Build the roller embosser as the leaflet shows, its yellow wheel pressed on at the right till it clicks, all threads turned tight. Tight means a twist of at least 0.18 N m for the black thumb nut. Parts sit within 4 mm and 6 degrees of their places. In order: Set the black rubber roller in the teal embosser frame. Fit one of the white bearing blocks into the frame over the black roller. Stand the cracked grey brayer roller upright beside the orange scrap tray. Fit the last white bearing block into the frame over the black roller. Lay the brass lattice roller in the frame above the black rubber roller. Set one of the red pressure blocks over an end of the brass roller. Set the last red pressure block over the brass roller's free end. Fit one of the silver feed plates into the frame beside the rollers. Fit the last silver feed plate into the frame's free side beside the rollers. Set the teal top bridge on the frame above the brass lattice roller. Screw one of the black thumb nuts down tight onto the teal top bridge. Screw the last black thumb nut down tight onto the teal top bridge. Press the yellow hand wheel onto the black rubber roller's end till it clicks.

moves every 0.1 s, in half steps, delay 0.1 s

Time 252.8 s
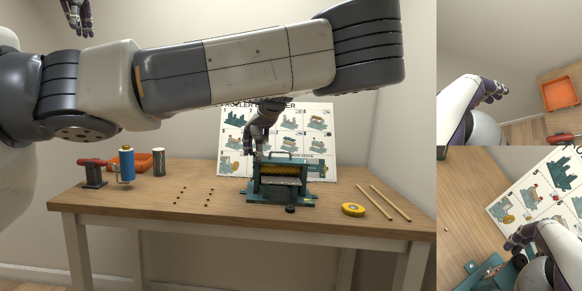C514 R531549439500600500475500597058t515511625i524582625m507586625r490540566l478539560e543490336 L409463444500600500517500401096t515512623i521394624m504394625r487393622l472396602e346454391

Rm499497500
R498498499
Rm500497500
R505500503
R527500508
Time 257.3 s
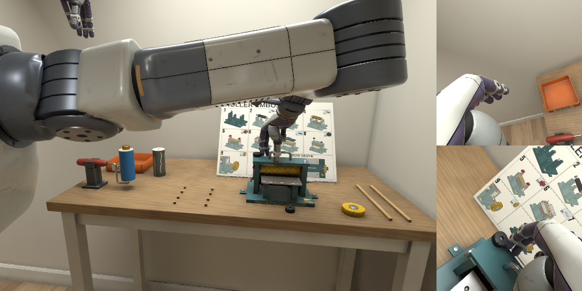C514 R542549435500600501476499597057t515511624i522584625m506583625r490540566l478539560e543488331 L409463444500600500517500401096t515512623i521394624m504394625r487393622l472396602e346454391

R439500483i502498500
R442500498i502501500
R455504512i500502500
R473506524i500503500m501507501
R486506534m501508501
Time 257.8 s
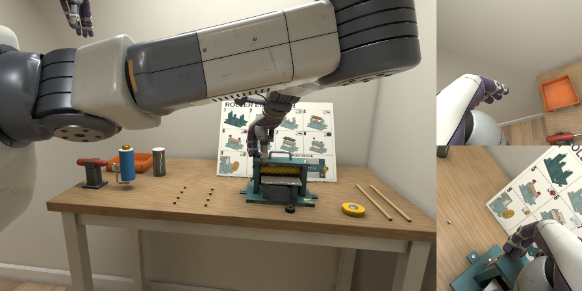C514 R530549433500600501475499597053t515511625i524580625m506577624r490540566l478539560e542486330 L409462443500600500517500401096t515512623i521394624m504394625r487393622l472396602e346454391

R501504537m500509501
R508502536m500508501
R508500523m499505501
Rm500499500
Rm500496500
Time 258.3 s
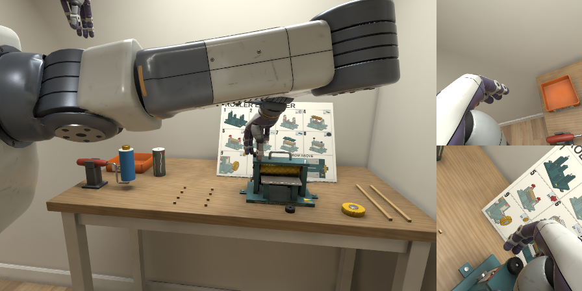C514 R531549440500600500475500597058t515511625i524582625m507587626r490540566l478539560e543489337 L409463444500600500517500401096t515512623i521394624m504394625r487393622l472396602e346454391

R498500499
hold
R504502505t500512500i500489500m500489500
R513500509500496500500t500503500i500498500m500498499
R517500511500492500500t500509499i500496500m500496499r500500498l501500498
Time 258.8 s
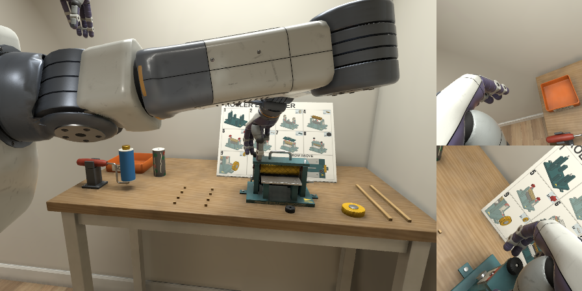C514 R531549441500600500475500597051t515514625i524579625m507580626r490540566l478539560e543489337 L409463444500600500517500401096t515512623i521394624m504394625r487393622l472396602e346454391

R512500511500490500500t501511498i499496499m499495498r500500497l501500497
R506502510500490500500t501517497i499490499m499490498r500500497
R505500512500490500500t501514497i499491498m500491498r500500497l501500497
R502500513500492500500t499494501i501502500m500501501r500500503l500500503
R501500512t499496501i501502500m500502501r500500503l500500502
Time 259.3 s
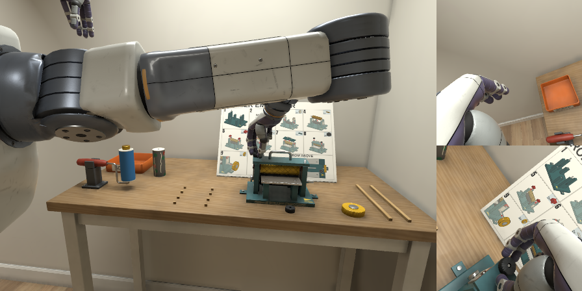C514 R533550444500600500466500594021t516533622i523568624m506569623r490540562l479539556e544493341 L409463444500600500517500401096t515512623i521394624m504394625r487393622l472396602e346454391

R498500508t499490503i501502502m500501502r500500502
Rt500495501r500500501l500500501
R499500502t500497501r500500501
hold
hold
Rt500506500i500493500m500495500
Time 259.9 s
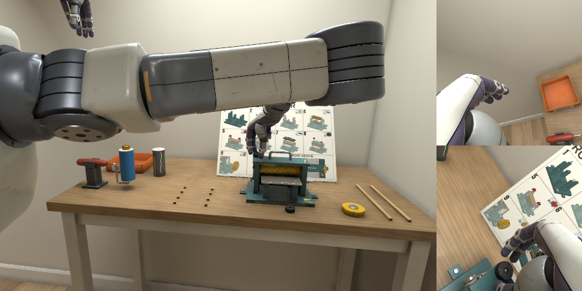C514 R533549445500600500465500594033t515523625i524571626m506571625r490540566l479539559e544493342 L409463444500600500517500401096t515512623i521394624m504394625r487393622l472396602e346454391

hold
Rt500506500i500493500m500495500
R500500500t500501500i500493500m500495500
Ri500493500m500495500
Ri500492499m500494499
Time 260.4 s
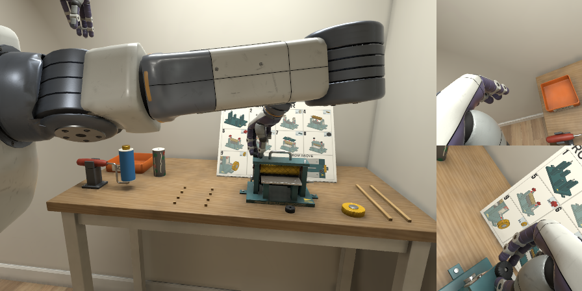C514 R533549445500600500465500594020t515527625i524561627m506563626r490540566l479539559e544493342 L409463444500600500517500401096t515512623i521394624m504394625r487393622l472396602e346454391

Ri499498499m500494500
Rt501511498i498493498m500497499
Rt502526491i497487495m499491495r500500498l500501498
Rt504536485i496481492m499486492r500500497l501500497
R501500498500504500500t503529489i497484494m499488494r500500497l501500497
R503500499500530500500t502527490i497484493r500500497l501500498
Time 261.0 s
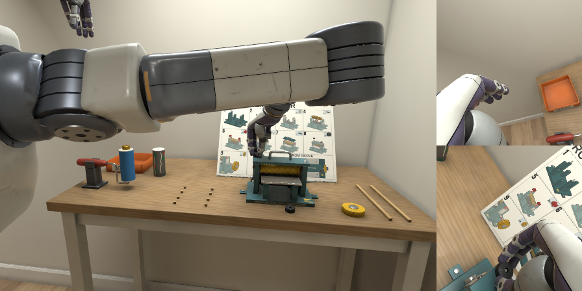C514 R533549445500600500466500594016t516529624i523559626m506561625r490540563l479539557e544493342 L409463444500600500517500401096t515512623i521394624m504394625r487393622l472396602e346454391

R504500500498560499500t503531487i497482492m500486493r500500497l500500498
R504502500498574499500t503533486i496481492m500485492r500500497l500500498
R503502499500578500500t504536484i496479491m500483491r500500497l500500498e498490499
R503502499500578500500t504537483m499482491r500501497l500501498
R503502499500586500500l500501498
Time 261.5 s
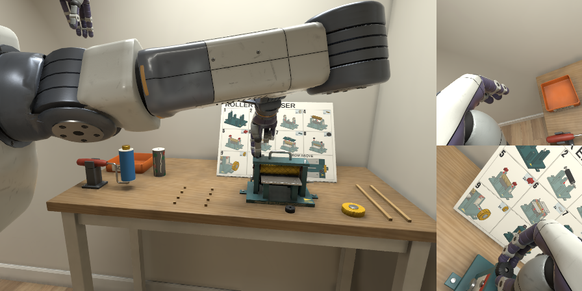C514 R533550445500600500520500598015t515530624i525558626m508561625r490540559l479539554e543489341 L409463444500600500517500401096t515512623i521394624m504394625r487393622l472396602e346454391

R503500499501594498500l500501498
R503500499501598498500m497481490r499501498
R503500499500592500500
R501500498500558500500t507537482r500501499l500501499
R501500498
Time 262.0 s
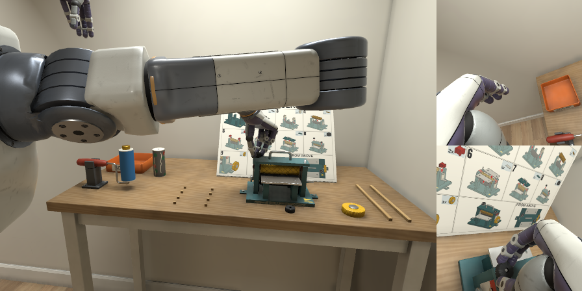C514 R534550445500600501584500554015t512529624i526556625m510561625r490541556l478541551e543498354 L409463444500600500517500401096t515512623i521394624m504394625r487393622l472396602e346454390

R501500498498504499500t509531487i495486494m496484492r500502499
hold
Rt509535485i495483493m496482491
R501500498t507538482i495480491m497481490
Rt503520493i497489496m499491496
